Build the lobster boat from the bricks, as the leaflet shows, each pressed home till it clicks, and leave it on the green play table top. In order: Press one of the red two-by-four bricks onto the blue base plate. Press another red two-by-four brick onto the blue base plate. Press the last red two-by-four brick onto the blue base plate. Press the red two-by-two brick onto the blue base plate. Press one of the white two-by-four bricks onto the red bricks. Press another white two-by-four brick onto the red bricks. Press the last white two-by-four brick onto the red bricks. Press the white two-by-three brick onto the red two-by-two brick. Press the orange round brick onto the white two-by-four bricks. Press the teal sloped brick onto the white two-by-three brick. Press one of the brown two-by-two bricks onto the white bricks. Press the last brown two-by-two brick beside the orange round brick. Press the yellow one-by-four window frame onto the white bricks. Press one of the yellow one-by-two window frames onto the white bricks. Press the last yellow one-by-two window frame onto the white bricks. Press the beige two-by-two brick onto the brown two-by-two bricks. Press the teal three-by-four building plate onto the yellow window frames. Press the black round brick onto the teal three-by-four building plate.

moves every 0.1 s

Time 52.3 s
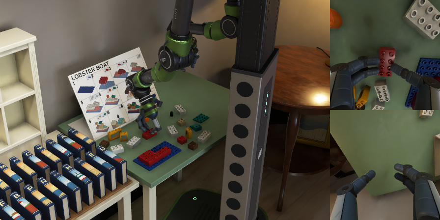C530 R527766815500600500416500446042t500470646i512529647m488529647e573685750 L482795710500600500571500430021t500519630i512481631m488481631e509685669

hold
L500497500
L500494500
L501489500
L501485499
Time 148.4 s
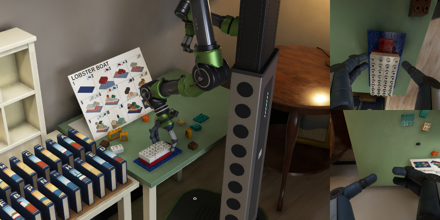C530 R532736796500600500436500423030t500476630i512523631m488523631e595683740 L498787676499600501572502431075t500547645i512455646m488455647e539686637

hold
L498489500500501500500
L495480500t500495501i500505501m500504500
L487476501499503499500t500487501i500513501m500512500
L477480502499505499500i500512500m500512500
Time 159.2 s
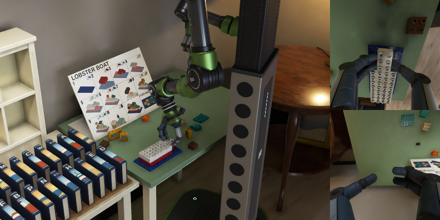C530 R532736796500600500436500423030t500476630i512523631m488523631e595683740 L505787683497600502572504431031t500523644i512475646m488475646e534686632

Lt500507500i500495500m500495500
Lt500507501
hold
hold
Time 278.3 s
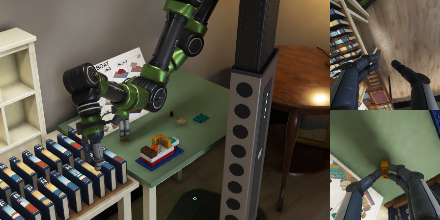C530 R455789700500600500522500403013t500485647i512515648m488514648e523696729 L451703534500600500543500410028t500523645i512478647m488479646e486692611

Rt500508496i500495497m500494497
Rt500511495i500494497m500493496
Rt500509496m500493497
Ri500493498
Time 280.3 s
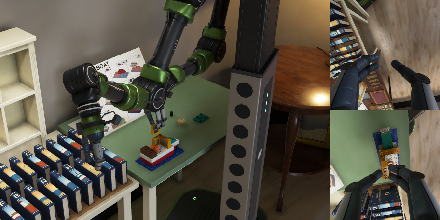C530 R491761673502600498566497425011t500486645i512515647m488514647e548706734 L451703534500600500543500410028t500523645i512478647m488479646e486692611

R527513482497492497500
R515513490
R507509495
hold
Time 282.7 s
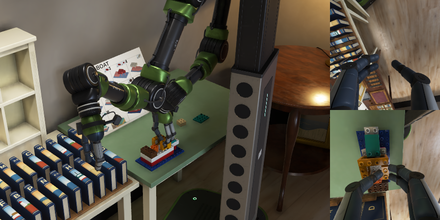C530 R498776668507600494574491434009t500487644i512514646m488513647e550706734 L451703534500600500543500410028t500523645i512478647m488479646e486692611

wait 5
R501500501
R502500502
hold
R502501501
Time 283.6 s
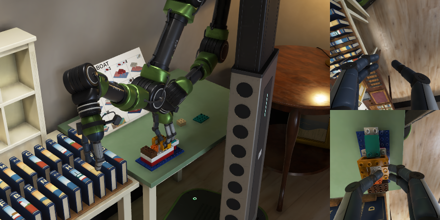C530 R499777668506600493574491434009t500487644i512514646m488513647e550707734 L451703534500600500543500410028t500523645i512478647m488479646e486692611

R501502501
R501503501
R501505501
R502507502
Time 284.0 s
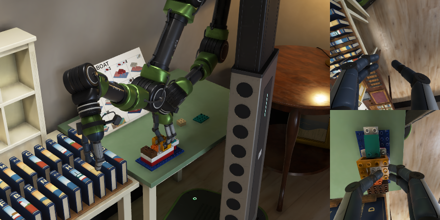C530 R499778668506600493574491434009t500488644i512514646m488513646e550706734 L451703534500600500543500410028t500523645i512478647m488479646e486692611

R502510503
R503512504
Rt500526486
R503510504
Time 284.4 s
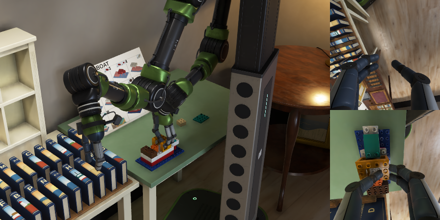C530 R499779668506600493574491434009t500488644i512514646m488513646e550706734 L451703534500600500543500410028t500523645i512478647m488479646e486692611

Rt500527484i500477489m500476488
hold
R503509504
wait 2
R503503502
R502499501t500520490i500481493m500480492
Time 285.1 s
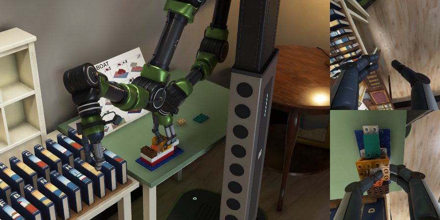C530 R499779668506600493574491434009t500489643i512515646m488514646e550707735 L451703534500600500543500410028t500523645i512478647m488479646e486692611

R502498500t500507497i500493498m500493498
Rt500499500i500501500m500501500
Rt500498500i500502500m500502500
Rt500498500i500503500m500503500
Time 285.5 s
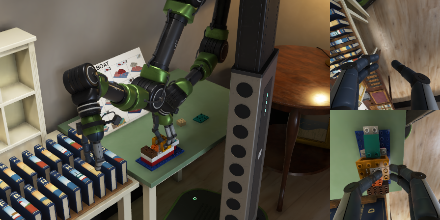C530 R499778668507600494574491434014t500486643i512517647m488516647e550707734 L451703534500600500543500410028t500523645i512478647m488479646e486692611

Rt500497500i500504500m500504500
Rt500494501i500504500m500505500
Rt500493502
hold
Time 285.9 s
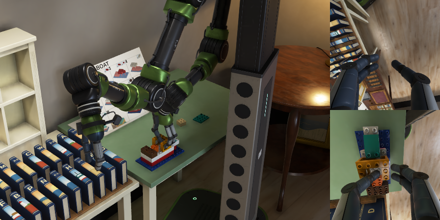C530 R499778668507600494574491434024t500480645i512521647m488521647e550706734 L451703534500600500543500410028t500523645i512478647m488479646e486692611

hold
Rt500498500
Rt500499500
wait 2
R502489503t500493500i500507500m500507500
R503480508500501501500
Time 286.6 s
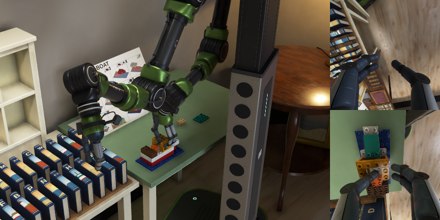C530 R499778668507600494574491434029t500476645i512523647m488523647e550707734 L451703534500600500543500410028t500523645i512478647m488479646e486692611

R506477519501502501500t500494500i500506500
R510482531502503501500
R515492547502504502500
R520500560503505502500
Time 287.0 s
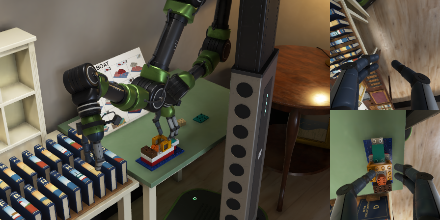C530 R501772676505600494573493432041t500470645i512528647m488528647e554709742 L451703534500600500543500410028t500523645i512478647m488479646e486692611

R522506569503506502500
R523508573503506502500
R523511574502506501500
R523514575502506501500
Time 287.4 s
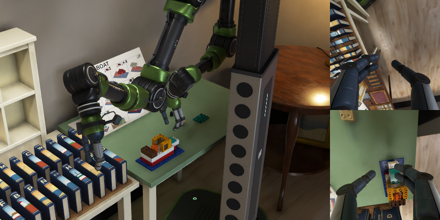C530 R507774697503600497568496427041t500470645i512529647m488528647e564710759 L451703534500600500543500410028t500523645i512478647m488479646e486692611

R523517574502506501500
R523518574503507502500
R522518571503507502500
R521519565502506502500
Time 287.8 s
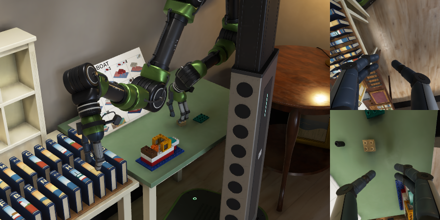C530 R514780720501600499563498422041t500470645i512529647m488528647e576708774 L451703534500600500543500410028t500523645i512478647m488479646e486692611

R517521551501504501500
R512522536501503501500
R507518520
hold
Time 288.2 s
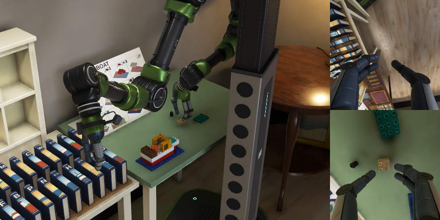C530 R518786733500600500560500420041t500470645i512529647m488528647e584706780 L451703534500600500543500410028t500523645i512478647m488479646e486692611

R502505503
hold
R501501501
hold
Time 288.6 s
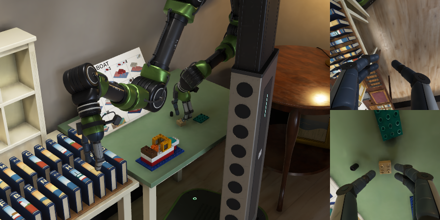C530 R518787734500600500560500420041t500470645i512529647m488528647e584705780 L451703534500600500543500410028t500523645i512478647m488479646e486692611

hold
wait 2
R501504499500501500500
R501509499
R501514499
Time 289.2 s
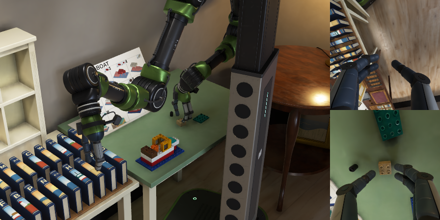C530 R518789734500600500559500419041t500470645i512529647m488528647e584706780 L451703534500600500543500410028t500523645i512478647m488479646e486692611

R501516500
R501515500
R501511500
R501507500
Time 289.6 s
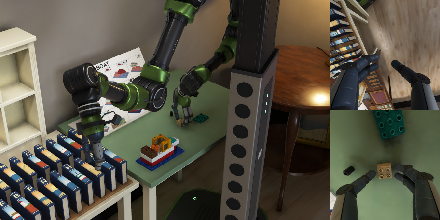C530 R518793734500600500559500419041t500470645i512529647m488528647e583706779 L451703534500600500543500410028t500523645i512478647m488479646e486692611

hold
R501501501
Rt500504500i500496500m500495500
Rt500505500i500495500
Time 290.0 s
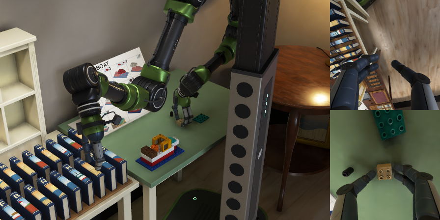C530 R518794734500600500559500419038t500472645i512527647m488526647e583706779 L451703534500600500543500410028t500523645i512478647m488479646e486692611

Ri500495500m500495500
Rt500505500i500495500m500495500
Rt500505500i500495500m500495500
Rt500502500i500495500m500494500
Ri500498499m500498499
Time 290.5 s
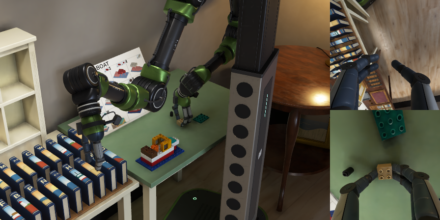C530 R518794734500600500559500419029t500476646i512522647m488522647e583706779 L451703534500600500543500410028t500523645i512478647m488479646e486692611

Rt500505498i500497498m500496498
Rt500509497i500495498m500494498
Rt500510497i500494498m500494498
Rm500493498
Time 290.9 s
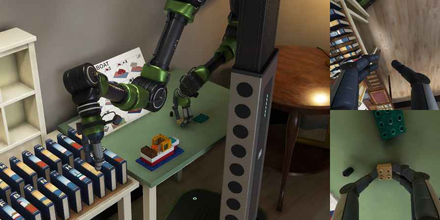C530 R518794734500600500559500419027t500477645i512522646m488521647e583706779 L451703534500600500543500410028t500523645i512478647m488479646e486692611

Rt500508498
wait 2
R500488498
R498477493
R492467482500499500500
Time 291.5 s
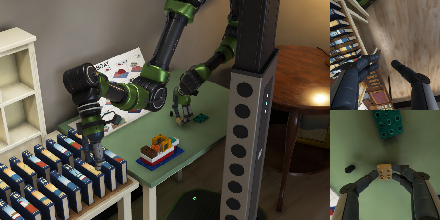C530 R518790733500600500559500419027t500477645i512522646m488521647e583706779 L451703534500600500543500410028t500523645i512478647m488479646e486692611

R486465469500498500500
R480466454500497500500
R475468443500496500500
R473468437500496500500
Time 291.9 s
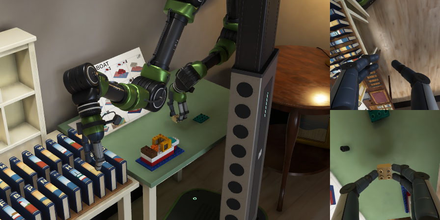C530 R512780719500600500562500421027t500477645i512522646m488521647e576708774 L451703534500600500543500410028t500523645i512478647m488479646e486692611

R472468434500496499500
R473469433499495499500
R472471433499495499500
R471474432499495499500
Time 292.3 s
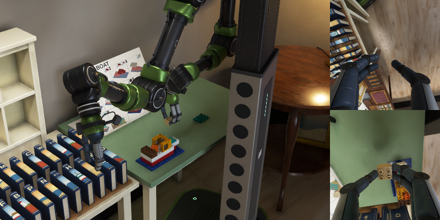C530 R503771698501600500565500424027t500477645i512522646m488521647e564710758 L451703534500600500543500410028t500523645i512478647m488479646e486692611

R469479432499495499500
R467487431499495499500
R465496432499495499500
R465506435498496499500
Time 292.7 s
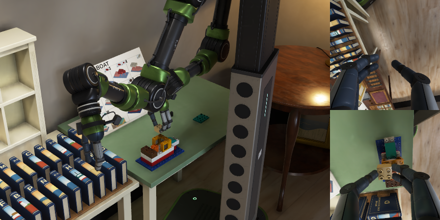C530 R492767677502600500569498428027t500477645i512522646m488521647e552708739 L451703534500600500543500410028t500523645i512478647m488479646e486692611

R467514441498496500500
R474521454498497500500
R482523468498498500500
R491518483
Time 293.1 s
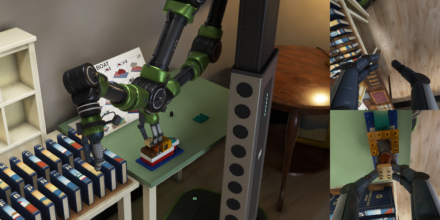C530 R484773662503600499571497430027t500477645i512522646m488521647e542701724 L451703534500600500543500410028t500523645i512478647m488479646e486692611

R496511492
R499505498
hold
hold
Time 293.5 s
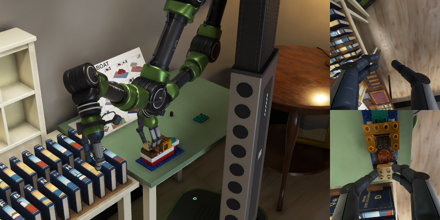C530 R484776661503600498571496430027t500477645i512522646m488521647e540700721 L451703534500600500543500410028t500523645i512478647m488479646e486692611

hold
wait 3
R502500499500499501500t500515495i500488497m500487496
R502501498500498502500t500525489i500480493m500479492
R502502498t500529486i500476491m500475490
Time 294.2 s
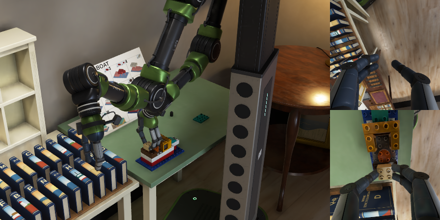C530 R484776661502600498572497431026t500479644i512521646m488521646e540700721 L451703534500600500543500410028t500523645i512478647m488479646e486692611

R502502499t500529486
hold
Rm500475489
hold
hold
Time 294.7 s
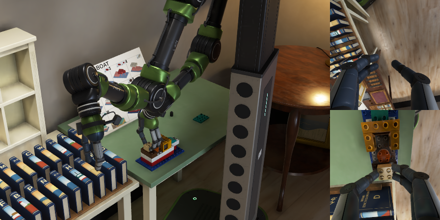C530 R484776660501600498573498431025t500479644i512521646m488521646e541700721 L451703534500600500543500410028t500523645i512478647m488479646e486692611

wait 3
R501500501
R501501501499501499500
R501502501
R501503501
R501505502
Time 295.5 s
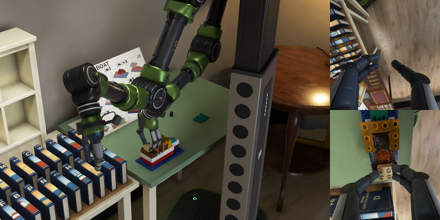C530 R484777661502600497572496431025t500479644i512521646m488521646e540700721 L451703534500600500543500410028t500523645i512478647m488479646e486692611

R502507502
R502510503
R503512504
R503511504
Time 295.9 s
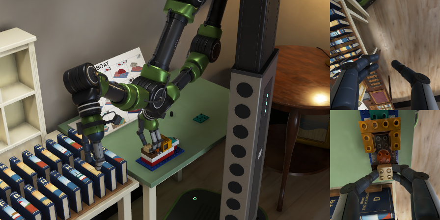C530 R484778661502600497572496431025t500479644i512521646m488521646e540700721 L451703534500600500543500410028t500523645i512478647m488479646e486692611

R503510504
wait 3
R502504503
R502499501t500521491i500481494m500481494
R501499501t500508498i500493499m500493499
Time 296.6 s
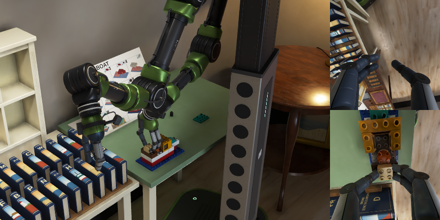C530 R484778661502600496572496431025t500479644i512522646m488521646e540700721 L451703534500600500543500410028t500523645i512478647m488479646e486692611

R501499501t500499500i500501500m500501500
Rt500498500i500502500m500502500
Rt500497500i500503500m500503500
Rt500497500i500503500m500503500
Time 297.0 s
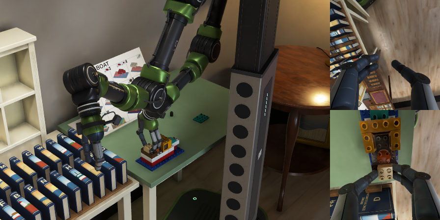C530 R484778661502600497572496431031t500476644i512524647m488524647e540700721 L451703534500600500543500410028t500523645i512478647m488479646e486692611

Rt500494501i500506500m500505500
Ri500505500
Rt500496501i500503500
hold
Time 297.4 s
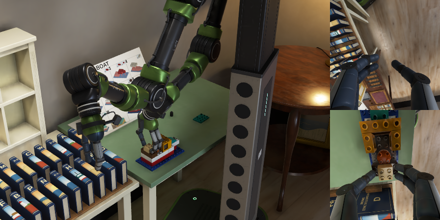C530 R484778661502600497572496431043t500470646i512529647m488529647e540700721 L451703534500600500543500410028t500523645i512478647m488479646e486692611

Rt500498501m500501500
hold
Rt500499500
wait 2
Lt500502501i500497501m500497501
Lt500515504i500485504m500485504
Lt500531504i500470503m500467504
Lt500541501i500457500m500456500
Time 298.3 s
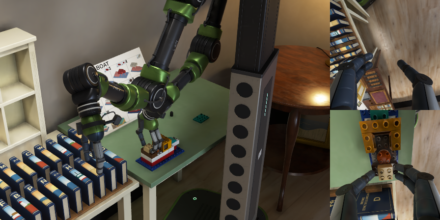C530 R484778661502600497572496431043t500469645i512529647m488530647e540700721 L451703534500600500543500410070t500544650i512458651m488457651e486692611

Lt500536497i500461496m500466497
Lt500524495m500477495
Lt500512497m500489497
hold
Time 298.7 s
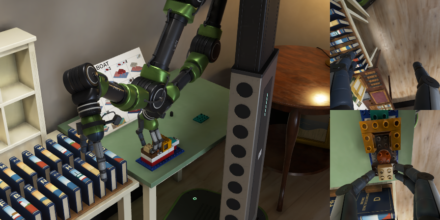C530 R484778661502600497572496431043t500469645i512529647m488530647e540700721 L451703534500600500543500410126t500575646i512426647m488426647e486692611

hold
R502490506500501500500
R504480513500504500500 L502500502t500496500i500504500m500504500
R506475529500508500500 L502503512500503500500t500488500i500512500m500512500
R510475546500513500500 L502507524500506499500i500512500m500512500
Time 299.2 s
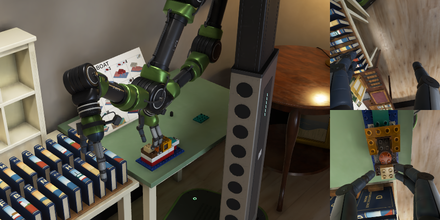C530 R484774664502600497570496429043t500469645i512529647m488530647e542702724 L451703534500600500542500409122t500570646i512431647m488431647e486692612

R513481561501517499500 L503513541500510498500t500490499i500511499m500511499
R515486571501520499500 L503517555500513497500t500490500i500511500m500511500
R516492575501522499500 L504521565500516497500t500489500i500512500m500511500
R516496577501522499500t500504500i500496500m500496500 L504523570500517497500t500489500i500512500m500512500
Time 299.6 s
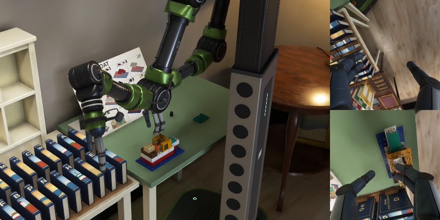C530 R488769683502600497555496417043t500469645i512529647m488530647e549707739 L451708549502600499531499405094t500557646i512446647m488446647e490699623

R517499577500522499500t500505500i500495500m500495500 L505523572500518496500t500489499i500512497m500511498
R517501577500522499500i500495500m500495500 L506523572500518496500t500489496i500512492m500512493
R518502576501522499500t500505500i500495500m500495500 L506523573501518495500t500488491i500513486m500513487
R518503576501522499500t500505500i500495500m500495500 L506522573501518495500t500486485i500512487m500512486
